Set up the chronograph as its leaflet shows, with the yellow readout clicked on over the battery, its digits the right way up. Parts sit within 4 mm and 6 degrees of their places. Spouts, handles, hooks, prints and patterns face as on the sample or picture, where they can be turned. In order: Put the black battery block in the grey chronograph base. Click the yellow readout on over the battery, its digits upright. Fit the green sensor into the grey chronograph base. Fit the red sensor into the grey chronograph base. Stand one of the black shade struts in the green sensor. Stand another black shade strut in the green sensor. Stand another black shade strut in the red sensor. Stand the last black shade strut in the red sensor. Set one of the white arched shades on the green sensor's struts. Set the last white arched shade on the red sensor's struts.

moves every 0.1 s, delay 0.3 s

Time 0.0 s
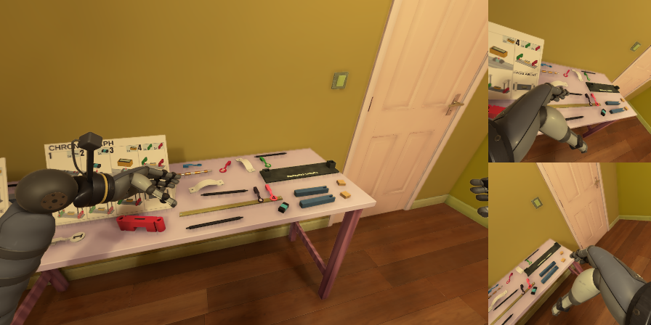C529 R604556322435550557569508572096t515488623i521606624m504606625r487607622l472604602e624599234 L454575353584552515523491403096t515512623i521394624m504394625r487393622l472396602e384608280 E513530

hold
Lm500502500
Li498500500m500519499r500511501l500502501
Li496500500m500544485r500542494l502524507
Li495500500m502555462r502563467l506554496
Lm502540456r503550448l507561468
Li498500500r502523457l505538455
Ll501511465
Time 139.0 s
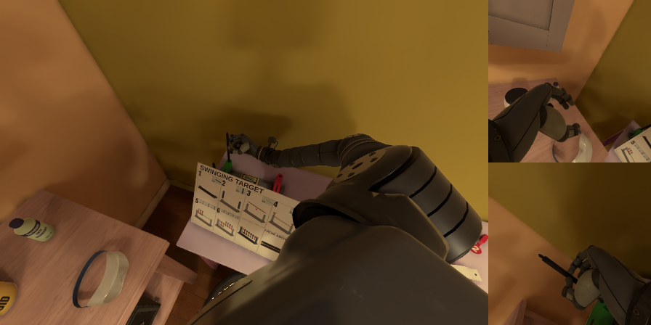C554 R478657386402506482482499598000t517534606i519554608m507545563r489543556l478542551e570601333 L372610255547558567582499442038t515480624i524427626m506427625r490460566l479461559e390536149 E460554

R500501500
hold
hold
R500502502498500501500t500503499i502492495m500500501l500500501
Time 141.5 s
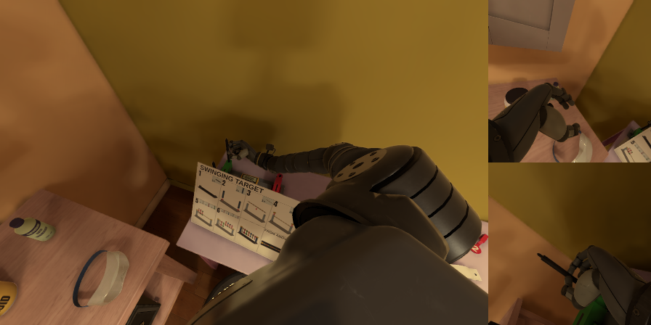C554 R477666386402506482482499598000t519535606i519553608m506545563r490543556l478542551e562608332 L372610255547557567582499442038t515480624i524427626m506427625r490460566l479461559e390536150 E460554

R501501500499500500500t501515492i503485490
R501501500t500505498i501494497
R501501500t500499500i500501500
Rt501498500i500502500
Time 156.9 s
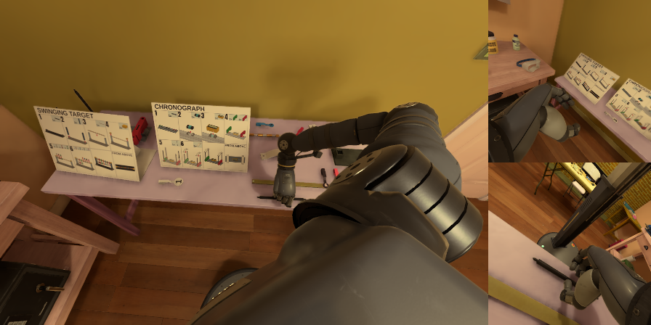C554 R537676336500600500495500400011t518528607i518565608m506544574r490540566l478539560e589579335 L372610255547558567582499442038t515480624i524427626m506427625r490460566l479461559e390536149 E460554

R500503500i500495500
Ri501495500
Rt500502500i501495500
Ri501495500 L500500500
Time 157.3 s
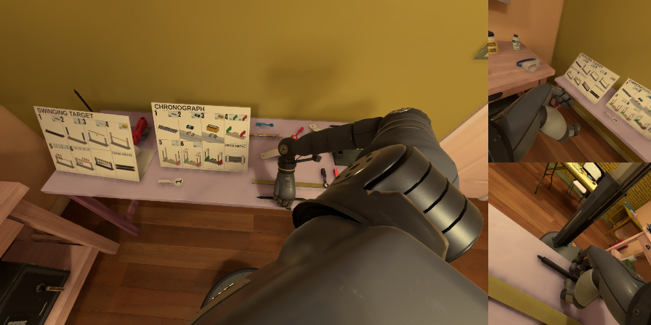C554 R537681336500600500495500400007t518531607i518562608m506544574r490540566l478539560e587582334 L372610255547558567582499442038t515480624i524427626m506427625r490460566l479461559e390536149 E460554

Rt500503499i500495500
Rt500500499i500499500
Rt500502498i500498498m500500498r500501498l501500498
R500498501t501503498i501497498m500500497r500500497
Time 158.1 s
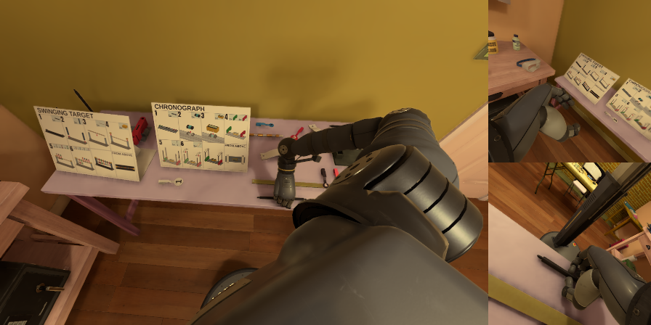C554 R537680336500600500495500400001t518534606i519556607m507544572r490540564l479539558e588582334 L372610255547558567582499443038t515480624i524427626m506427625r490460566l479461559e390536149 E460554

R500495500i500496498m500500497r500500497l500500498
R500498500m500500497l500500498
Rm500500497r500501497l500501498
hold
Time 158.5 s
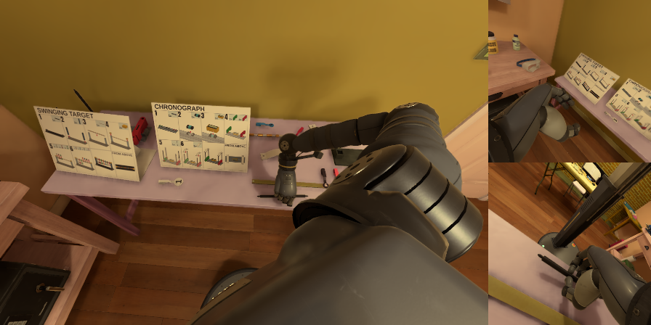C554 R537676336500600500495500400000t518535606i519555607m507544568r490540561l479540555e589578335 L372610255547558567582499442038t515480624i524427626m506427625r490460566l479461559e390536149 E460554

Rm500501497l500501498
hold
Rr500501499l500501499
R500499500
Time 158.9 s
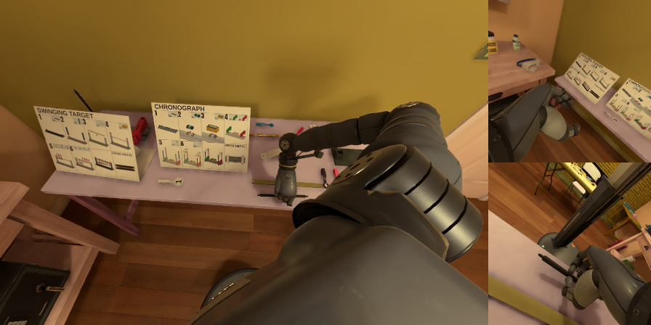C554 R537675336500600500495500400000t518535606i519555607m507544565r490541557l478541553e589578334 L372610255547558567582499442038t515480624i524427626m506427625r490460566l479461559e390536149 E460554

R497491500499499499500
R493480501497500497500r499502499
R486468502493501493500
R480459502490503490500
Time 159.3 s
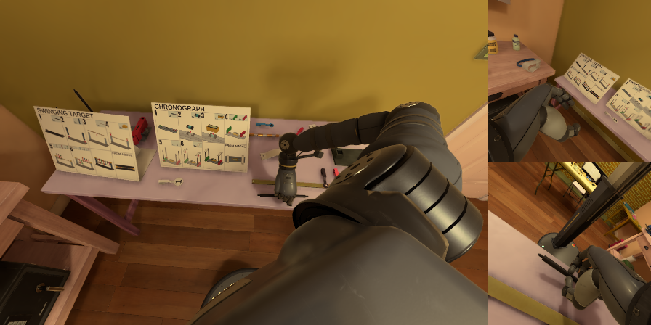C554 R537674336500600500495500400001t518535606i519555607m507545563r490542556l478542551e589578334 L372610255547558567582499442038t515480624i524427626m506427625r490460566l479461559e390536149 E460554

R480453500490507489500
R485449499491511489500
R492447498492514491500
R497446497494515493500
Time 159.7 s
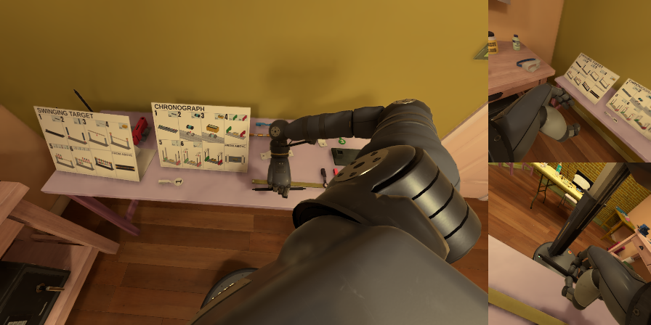C554 R531659336511599489491490401001t518535606i519555607m507545563r490543556l478542551e586578337 L372610255547558567582499443038t515480624i524427626m506427625r490460566l479461559e390536149 E460554

R501446496495516494500
R503447496496517495500
R505447496496518496500
R508447495497518498500
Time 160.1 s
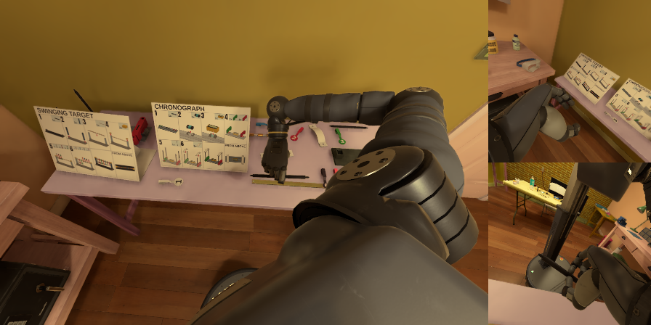C554 R528635335519595475469482407001t518535606i519555607m507545563r490543556l478542551e588571338 L372610255547558567582499442038t515480624i524427626m506427625r490460566l479461559e390536149 E460554

R510451495497517499500
R510457495497514499500
R507469496498510499500
R504481498499507500500
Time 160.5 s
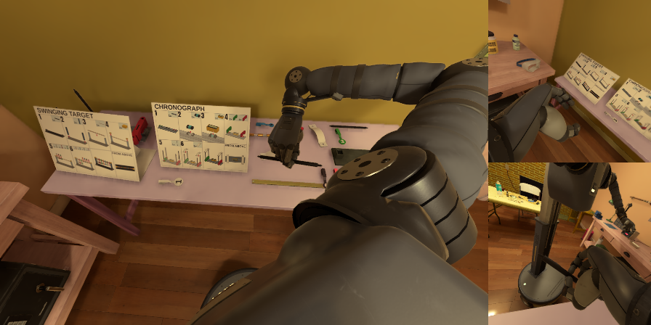C554 R531612332516593466445480419001t518535606i519555607m507545563r490543556l478542551e597554333 L372610255547558567582499442038t515480624i524427626m506427625r490460566l479461559e390536149 E460554

R502491500
hold
hold
hold
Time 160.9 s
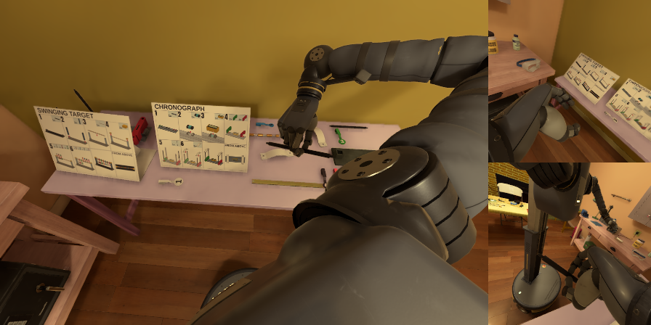C554 R533600331511592462434479428001t518535606i519555607m507545563r490543556l478542551e602541326 L372610255547558567582499442038t515480624i524427626m506427625r490460566l479461559e390536149 E460554

hold
B505500503
B513500509
B523500515
B531501521
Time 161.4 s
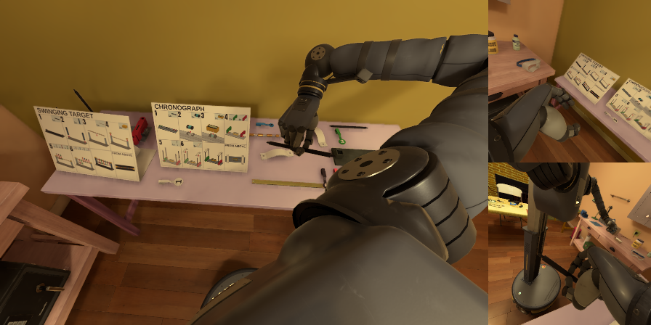C554 R533600331511592462434478428001t518535606i519555607m507545563r490543556l478542551e602540325 L372610255547558567582499442038t515480624i524427626m506427625r490460566l479461559e390536149 E460554

B540501527
B547501530
L499501500 B553502533
R498500501 B558502539
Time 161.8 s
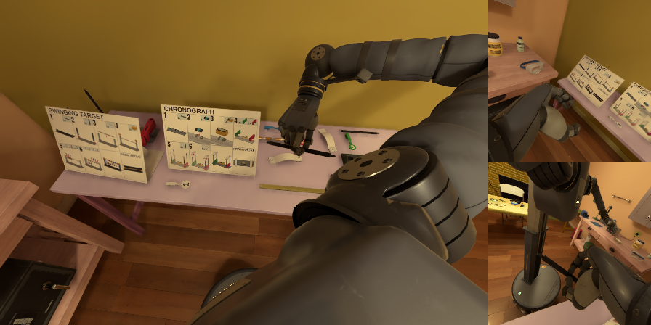C554 R533600331511592462434478428001t518535606i519555607m507545563r490543556l478542551e601540326 L372610255547558567582500443038t515480624i524427626m506427625r490460566l479461559e390536150 E460554

B563502541
B566503542
B568503544
L499500499 B568503543
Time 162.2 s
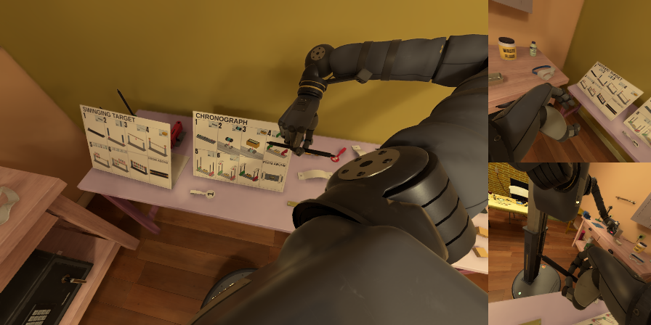C554 R533600331511592462434478428001t518535606i519555607m507545563r490543556l478542551e601540326 L372610255547558567582499443038t515480624i524427626m506427625r490460566l479461559e390536150 E460554

B567503542
B565503542
B562502539
B557502535
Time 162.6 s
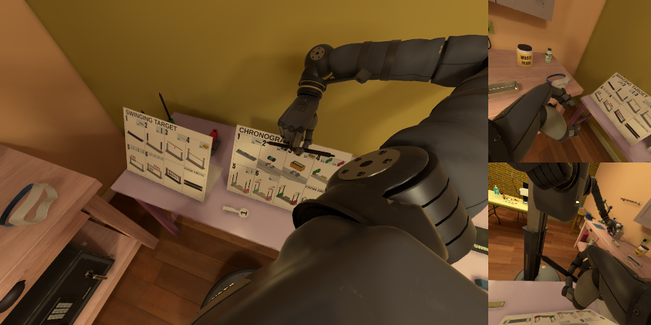C554 R533600331512592462434478428001t518535606i519555607m507545563r490543556l478542551e602540325 L372610254547558567582499443038t515480624i524427626m506427625r490460566l479461559e391536149 E460554

B551502533
B544502529
B536501523
R502499498 B528501516
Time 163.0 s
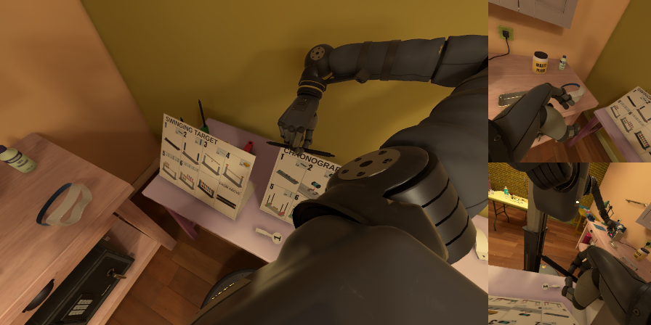C554 R533600331512592462434478428001t518535606i519555607m507545563r490543556l478542551e602540325 L372610254547558567582499442038t515480624i524427626m506427625r490460566l479461559e391535149 E460554

R503499498 L502499499 B520501512
B510500506
hold
hold
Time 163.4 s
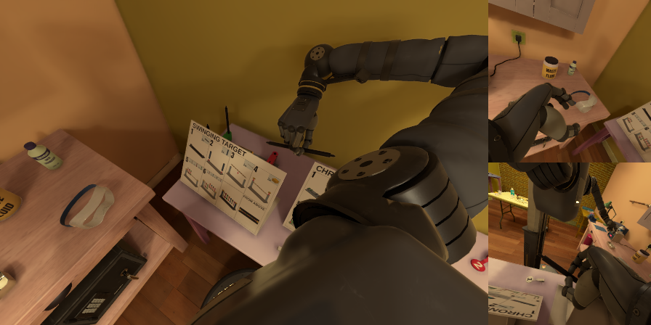C554 R534600331512592462434479428001t518535606i519555607m507545563r490543556l478542551e602540325 L372610254548558567582499442038t515480624i524427626m506427625r490460566l479461559e391535149 E460554

hold
hold
hold
hold
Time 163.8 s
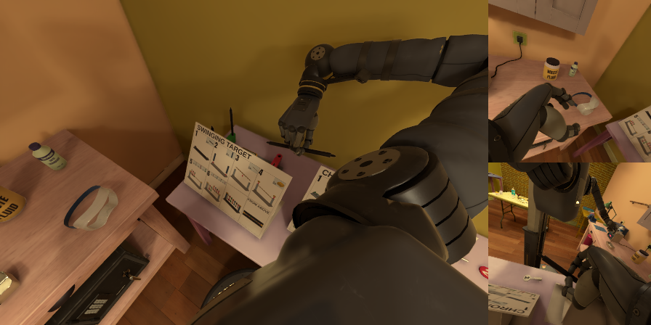C554 R534599331512592462434478428001t518535606i519555607m507545563r490543556l478542551e602540325 L372610255547558567582499442038t515480624i524427626m506427625r490460566l479461559e390536149 E460554

hold
hold
hold
hold
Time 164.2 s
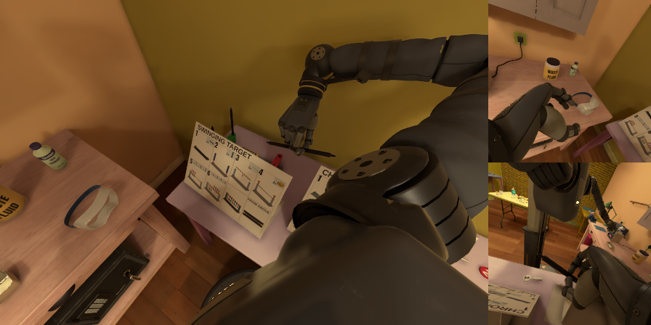C554 R534600331512592462434478428001t518535606i519555607m507545563r490543556l478542551e602540325 L372610255547558567582499443038t515480624i524427626m506427625r490460566l479461559e391536149 E460554

R496501503498503499500
R491503507496506498500
R487505510493510497500
R485507512491513496500
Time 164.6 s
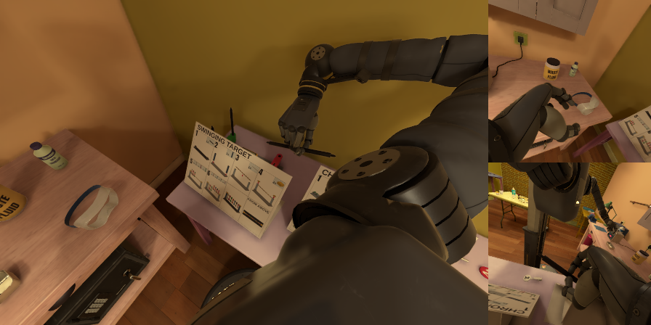C554 R534599331511592462434478428001t518535606i519555607m507545563r490543556l478542551e602540325 L372610255547558567582499442038t515480624i524427626m506427625r490460566l479461559e390536149 E460554

R484507513491514496500
R484507513490515496500t499504499i501495498
R485508512490515495500
R485508512490515496500
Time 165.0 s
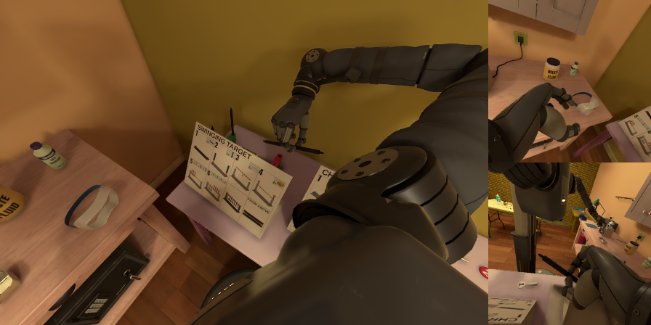C554 R528601334509587451423475441001t518535606i519555607m507545563r490543556l478542551e600546329 L372610255547558567582499443038t515480624i524427626m506427625r490460566l479461559e390536149 E460554

R486508512490515496500
R487509511489515496500
R488509511489515497500
R489509511489514497500
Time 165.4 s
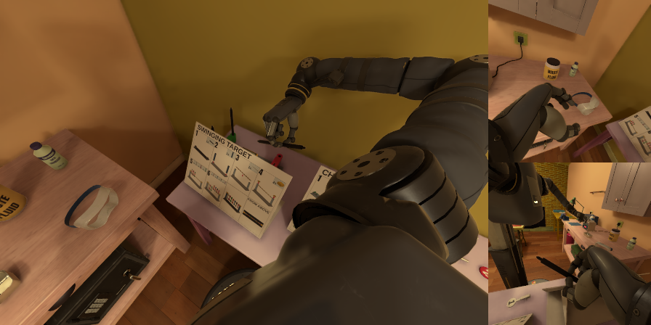C554 R521604340502578437411473464001t517534607i519555608m507545563r490543556l478542551e597553332 L372610255547558567582499443038t515480624i524427626m506427625r490460566l479461559e391536149 E460554

R489509510489514497500
R490510510489515497500
R491510509489514497500
R492511508488514498500
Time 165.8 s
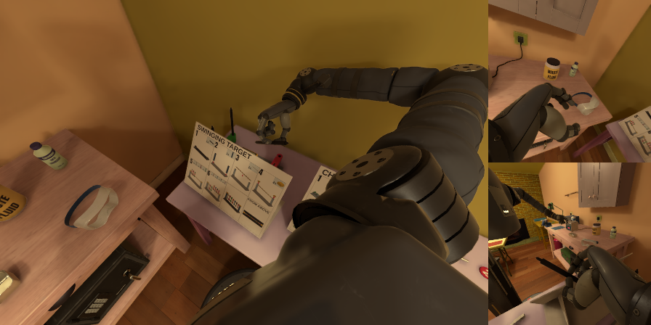C554 R515608344491566425404474489001t517534607i519555608m507545563r490543556l478542551e595558334 L372610255547558567582499443038t515480624i524427626m506427625r490460566l479461559e390536149 E460554

R493512508488514498500
R494512508487514499500
R496513508487513499500
R497515508487512499500
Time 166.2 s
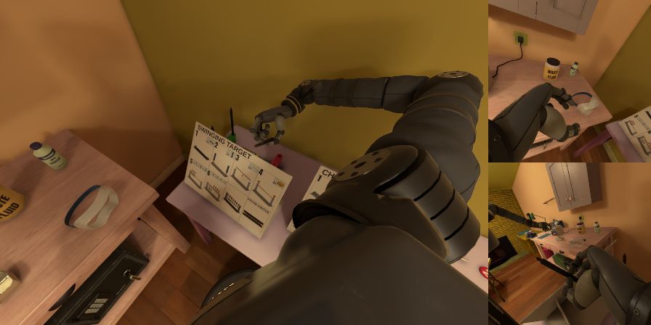C554 R510613348474550418404480518001t517534607i519555608m507545563r490543556l478542551e594562335 L372610255547558567582499442038t515480624i524427626m506427625r490460566l479461559e390536149 E460554

R500517507486512500500
R503519505485511501500
R507522504484509502500t502505498
R511525503484507503500
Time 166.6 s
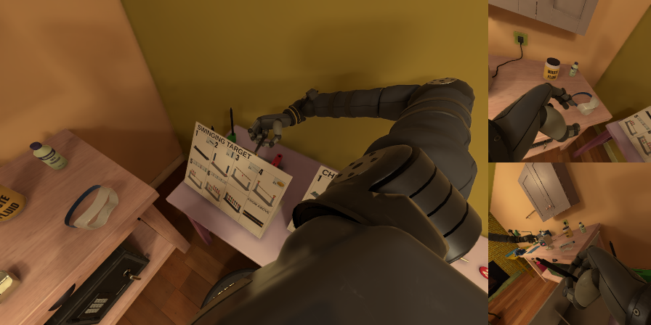C554 R508617352460536416408486537001t516534607i519555608m507545563r490543556l478542551e594565335 L372610255547558567582499442038t515480624i524427626m506427625r490460566l479461559e390536149 E460554

R516528500485504503500
R518528498487501503500
R514522498491500502500
R508515498495499501500
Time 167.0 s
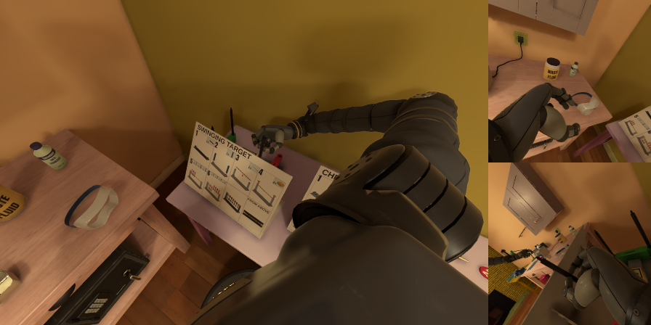C554 R510626354448514416415495552001t517534607i519555608m507545563r490543556l478542551e592573334 L372610255547558567582499442038t515480624i524427626m506427625r490460566l479461559e390536149 E460554

R503508498
R500503499
hold
hold
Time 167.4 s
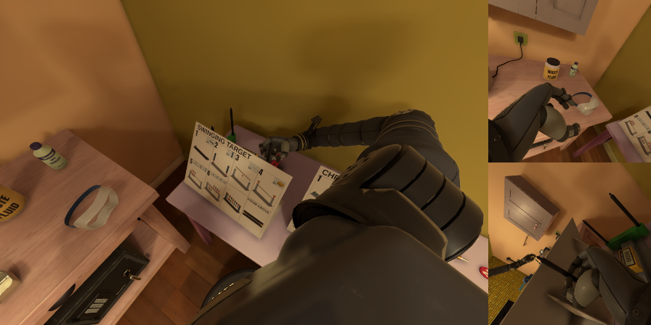C554 R516636353447500415415500553001t518534607i519555608m507545563r490543556l478542551e588582333 L372610255547558567582499442038t515480624i524427626m506427625r490460566l479461559e390536149 E460554

hold
R502505499
R503509497
R502510497
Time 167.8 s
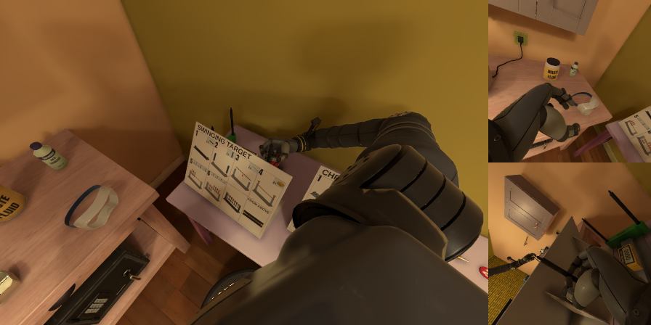C554 R516636353447500415415500553001t518534607i519555608m507545563r490543556l478542551e588583333 L372610255547558567582499442038t515480624i524427626m506427625r490460566l479461559e390536149 E460554

R501509499
R500508500
R500506501
R500504500
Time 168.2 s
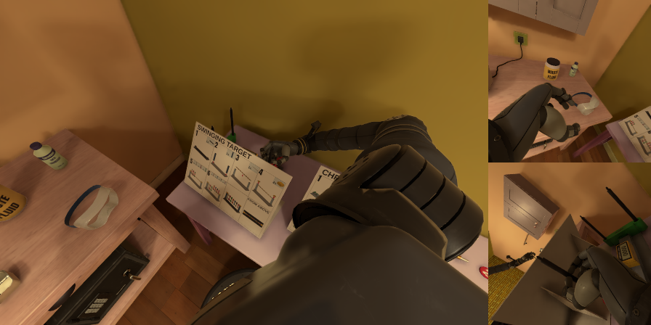C554 R517640352447500415415500553001t518534607i519555608m507545563r490543556l478542551e587585332 L372610255547558567582499442038t515480624i524427626m506427625r490460566l479461559e390536149 E460554

R500503499
hold
hold
hold
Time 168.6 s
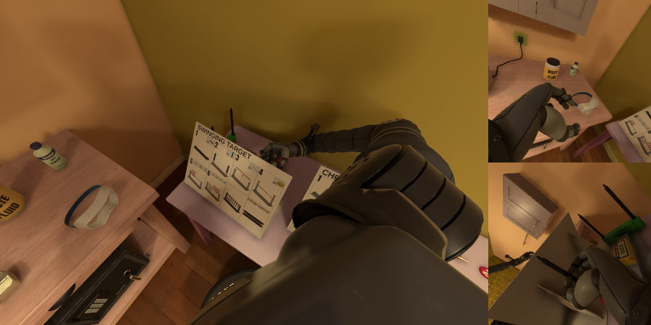C554 R517642352447500415415500553001t518534607i519555608m507545563r490543556l478542551e586588332 L372610255547558567582499442038t515480624i524427626m506427625r490460566l479461559e390536149 E460554

R498502500502500499500t501510495i502491494m500500502r500499501l501500501
R497504499503500498500t502516491i503486490r500499502
R497506497504500497500t502520488i503482487m500500501r500500501
R497509496504500497500i503482487
R498513497m500500499r500501499l500500499
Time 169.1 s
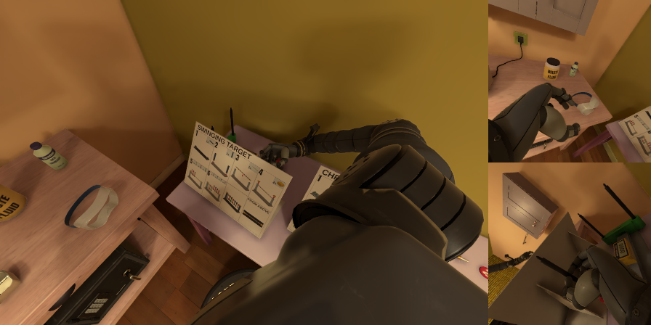C554 R517643352447501415415500553000t518535606i519555607m507545563r490543556l478542551e586588332 L372610255547558567582499442038t515480624i524427626m506427625r490460566l479461559e390536149 E460554

R500515499i504481486
R501517499500500499500m500500499
R502519499
R502520499i504482487
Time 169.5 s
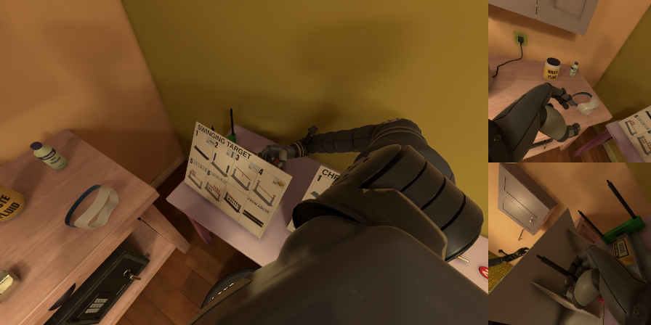C554 R515646351447507415415499553000t518537605i519555607m507545564r490543557l478542552e586588333 L372610255547557567582499442038t515480624i524427626m506427625r490460566l479461559e391536150 E460554

R502518499
R502510501498500500500
R504506503496500500500
R505504504495500501500
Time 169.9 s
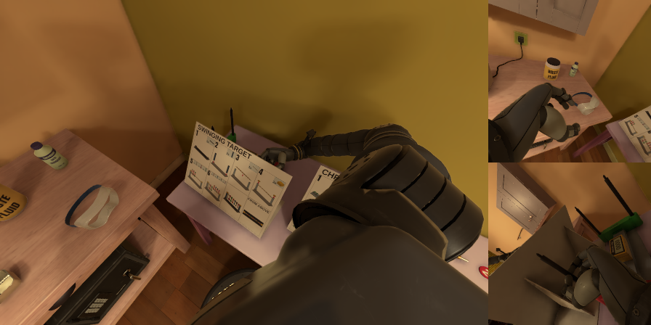C554 R515651352447508415415499553000t520537605i519555607m507545563r490543556l478542551e583592333 L372610255547557567582499442038t515480624i524427626m506427625r490460566l479461559e391536150 E460554

R504503504495500502500
R503503503
R502504501498500500500
R502504500
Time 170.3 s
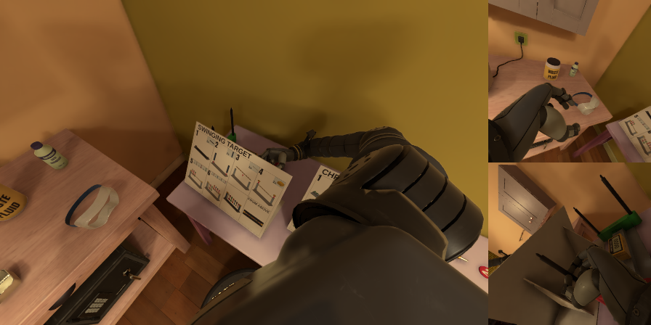C554 R516650352447504415415499553000t520537605i519555608m507545563r490543556l478542551e581594333 L372610255547557567582499443038t515480624i524427626m506427625r490460566l479461559e391536150 E460554

hold
hold
R501502500
R501501499t500514492i503485491
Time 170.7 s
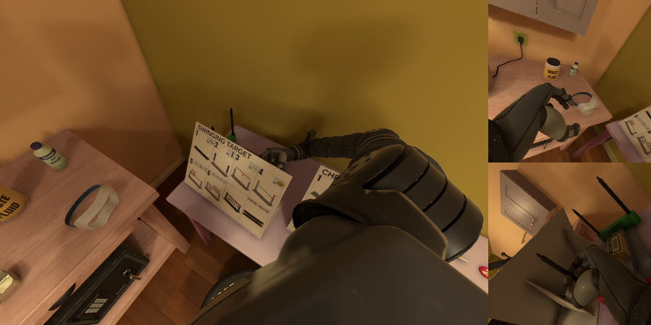C554 R517650353447501415415499553000t520537605i519555608m507545563r490543556l478542551e580595332 L372610255547557567582499442038t515480624i524427626m506427625r490460566l479461559e391536150 E460554

Rt500505497i501494497
Rt501499500i500501500
Rt501498500i500502500
Rt500497500i500503500
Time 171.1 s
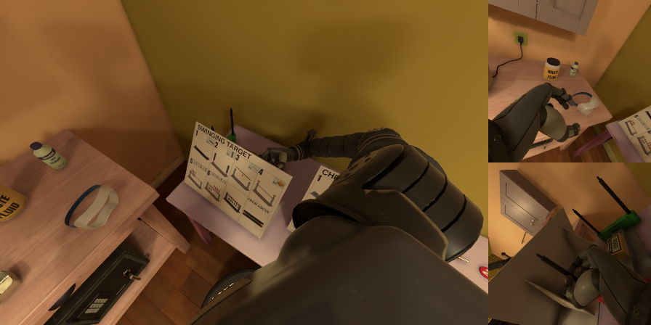C554 R516650353447501415415500553000t519537605i519555608m507545563r490543556l478542551e581595332 L372610255547558567582499442038t515480624i524427626m506427625r490460566l479461559e390536149 E460554

R500501500500500500500t500496500i500504500
R500500500t498492500i499509499m500499505r500498503l501498502
Rt498495501m500499506r500499503l501497503
Rt498498501i499504500m500500506r500498506l501498506
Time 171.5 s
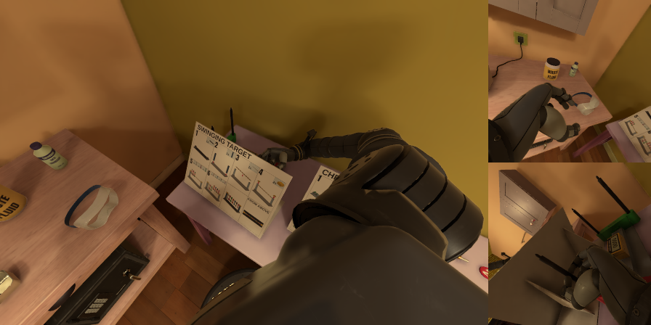C554 R517650352447501415415500553003t520533606i519558608m507545563r490543556l478542551e580595332 L372610255547558567582499442038t515480624i524427626m506427625r490460566l479461559e390536149 E460554

Rm500500506r500499503
Rm500499505r500500502
Rr500500502l500500502
Rl500500502
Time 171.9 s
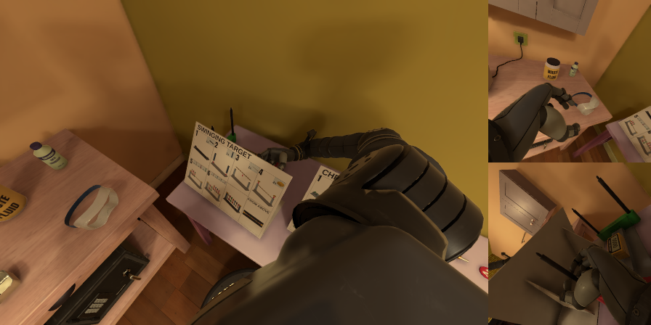C554 R517650352447501415415500553012t518528607i518566608m507544569r490541561l479539556e581595332 L372610255547558567582499442038t515480624i524427626m506427625r490460566l479461559e391536149 E460554

Rr500500502
Rr500500502
Rm499501501
hold
Rr500499501e499496503
hold
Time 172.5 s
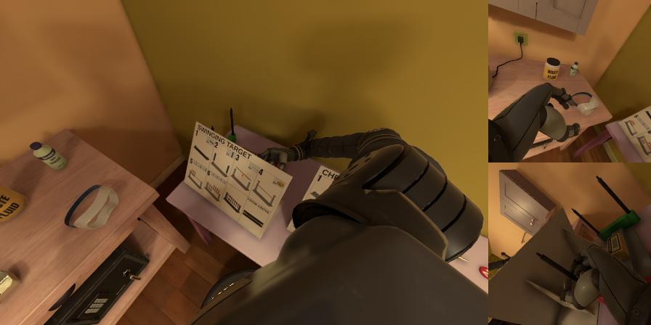C554 R517650352447501415415500553011t518528607i518566608m507543574r490541565l479539559e580595332 L372610255547558567582499442038t515480624i524427626m506427625r490460566l479461559e391536149 E460554

Re498495505
R501499502501502500500
R503496506503504501500
R504496510505507503500
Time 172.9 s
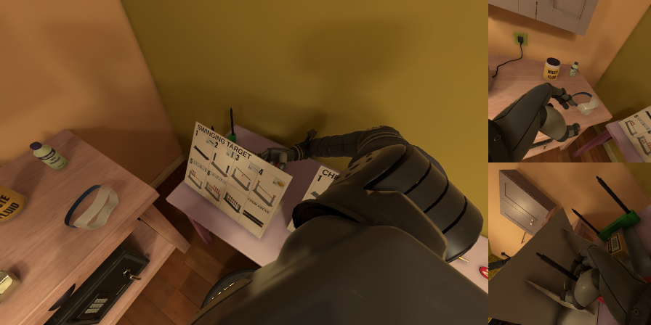C554 R517650352447501415415500553011t518528607i518566608m506544574r490540566l479539559e580594333 L372610255547558567582499443038t515480624i524427626m506427625r490460566l479461559e391536149 E460554

R502498514507511504500
R500501516508514504500
R496503518509515503500
R493505518509516502500
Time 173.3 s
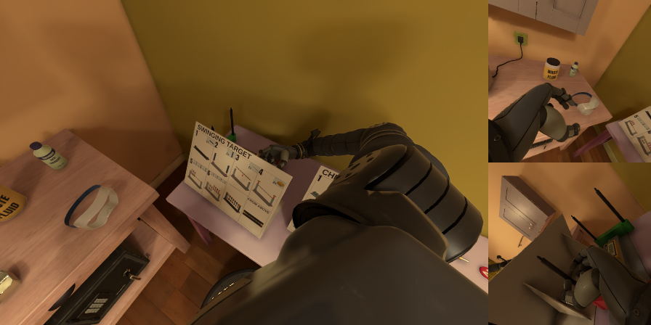C554 R517649356440504420420494560011t518528607i518566608m506544574r490540566l479539559e581592333 L372610255547558567582499442038t515480624i524427626m506427625r490460566l479461559e390536149 E460554

R491506519508517501500
R490507519507517499500
R488506519506517497500
R488503519506517495500
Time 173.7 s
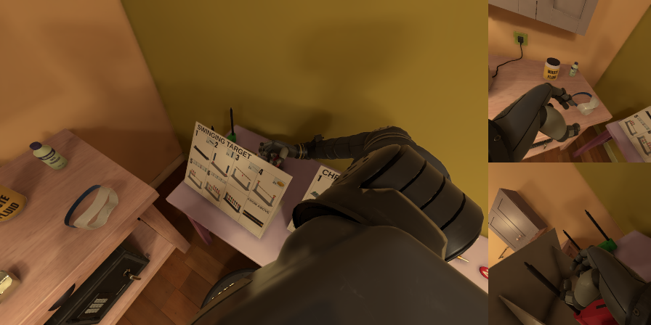C554 R515651365423511437436482575011t518528607i518566608m506544574r490540566l479539559e583593331 L372610255547558567582499442038t515480624i524427626m506427625r490460566l479461559e391536149 E460554

R488499518506517493500
R489494516506516492500
R491488515506516491500
R494482513506515489500e517473500
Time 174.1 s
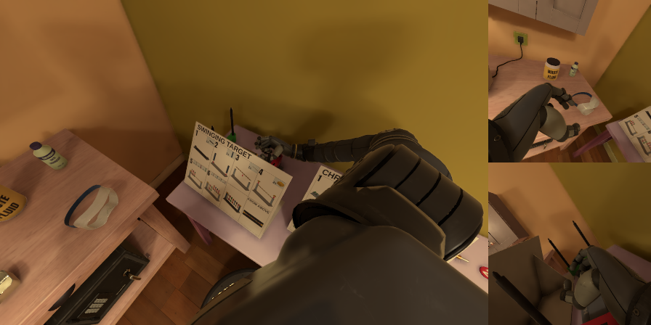C554 R509653374411521460456477587011t518528607i518566608m506544574r490540566l479539559e586592329 L372610255547558567582499442038t515480624i524427626m506427625r490460566l479461559e391536149 E460554

R497475511505514488500e517465502
R500468509505512487500e516458503
R504461505505511487500e513447506
R506455502505509488500
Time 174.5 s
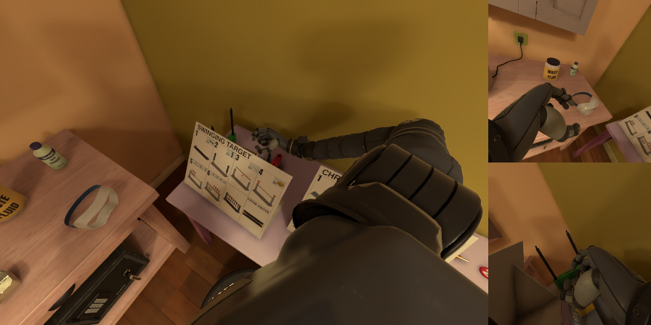C554 R505647382408537484474474593011t518528607i518566608m506544574r490540566l479539559e593584328 L372610255547558567582499442038t515480624i524427626m506427625r490460566l479461559e390536149 E460554

R508451500504508488500
R511450499503507489500
R513455498503506491500
R512462497503504494500
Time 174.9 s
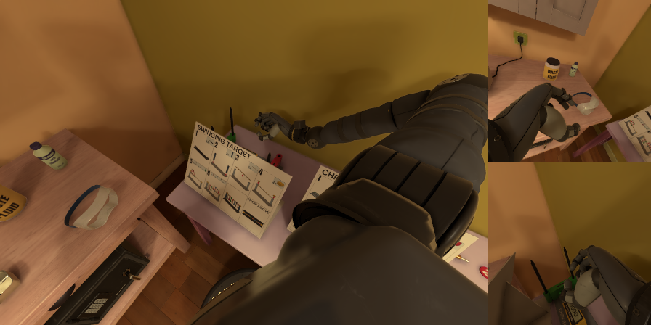C554 R508630384416554501483472594011t518528607i518566608m506544574r490540566l479539559e598560331 L372610255547558567582499442038t515480624i524427626m506427625r490460566l479461559e390536149 E460554

R509473498502502497500
R506484499500501498500
hold
hold
